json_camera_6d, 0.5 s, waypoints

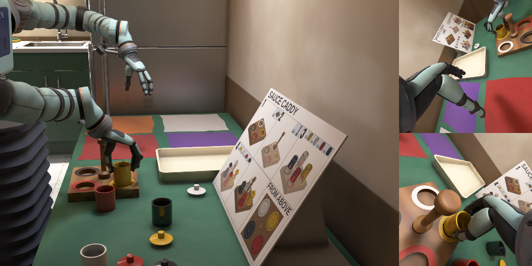R -196 87 1115, 0 95 30, 93 -11 35, 40, tips 12 9 105, 18 62 106, 3 62 105. L -201 -138 1402, -1 96 29, -75 -20 63, 81, tips 13 10 103, 18 -89 104, 3 -89 105. Base. Camera 483, 1 -96 -29
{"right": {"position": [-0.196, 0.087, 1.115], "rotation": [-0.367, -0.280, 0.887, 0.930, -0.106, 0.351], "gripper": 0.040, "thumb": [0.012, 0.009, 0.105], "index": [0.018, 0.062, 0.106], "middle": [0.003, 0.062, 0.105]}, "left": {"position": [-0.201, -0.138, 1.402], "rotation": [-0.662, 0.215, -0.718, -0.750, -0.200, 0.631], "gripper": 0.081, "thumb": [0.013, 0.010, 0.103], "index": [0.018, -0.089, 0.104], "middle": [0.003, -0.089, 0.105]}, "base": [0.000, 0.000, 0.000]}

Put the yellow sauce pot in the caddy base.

{"right": {"position": [-0.196, 0.098, 1.118], "rotation": [-0.367, -0.280, 0.887, 0.930, -0.107, 0.351], "gripper": 0.025, "thumb": [0.013, 0.022, 0.104], "index": [0.017, 0.054, 0.104], "middle": [0.003, 0.059, 0.104]}, "left": {"position": [-0.201, -0.138, 1.402], "rotation": [-0.662, 0.215, -0.718, -0.750, -0.201, 0.630], "gripper": 0.081, "thumb": [0.013, 0.010, 0.103], "index": [0.018, -0.089, 0.104], "middle": [0.003, -0.089, 0.105]}, "base": [0.000, 0.000, 0.000]}
